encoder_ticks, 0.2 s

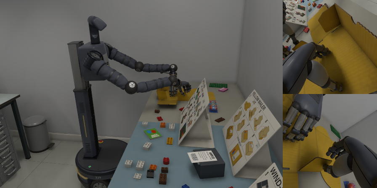R joints 54 13 -44 54 73 -43 -52, 725 -38 65, 35 18 -92, 44 83 33, 24, tips 15 28 125, 21 66 125, 4 67 125, -13 68 122, -28 70 109. L joints 55 9 -31 43 67 -85 -82, 627 93 15, 2 -2 -100, 8 100 -2, 93, tips 16 9 123, 22 -98 126, 4 -100 124, -13 -100 121, -28 -100 105. Torso joints 683. Base. Camera 549 -1775 726, -9 93 -36, 100 8 -5
2665,2195,1546,2662,2875,1554,1451,24,15,28,125,21,66,125,4,67,125,-13,68,122,-28,70,109,2678,2145,1694,2532,2816,1076,1113,93,16,9,123,22,-98,126,4,-100,124,-13,-100,121,-28,-100,105,683,0,0,2048

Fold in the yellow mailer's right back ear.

2706,2180,1532,2604,2906,1484,1356,23,15,28,124,21,66,126,4,67,125,-13,67,122,-28,68,109,2680,2130,1687,2463,2806,1103,1075,90,15,5,124,21,-99,126,4,-100,125,-13,-100,122,-27,-100,105,681,0,0,2048
